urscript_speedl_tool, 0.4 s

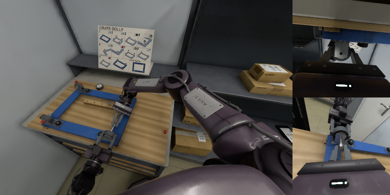R -178 561 309, -41 46 -79, -88 -41 22, 16. L -196 562 241, 25 7 97, -97 0 25, 58. Base. Camera 642, 0 74 68, 100 0 0

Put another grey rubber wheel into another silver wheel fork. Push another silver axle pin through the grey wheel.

speedl(in_tool([0.005, 0.001, 0.010, 0.00, 0.00, 0.00]), a=5) # right
rq_move(255) # right
speedl(in_tool([0.000, 0.000, 0.000, 0.00, 0.00, 0.00]), a=5) # left
rq_move(142) # left
set_base([0.000, 0.000, 0.000])
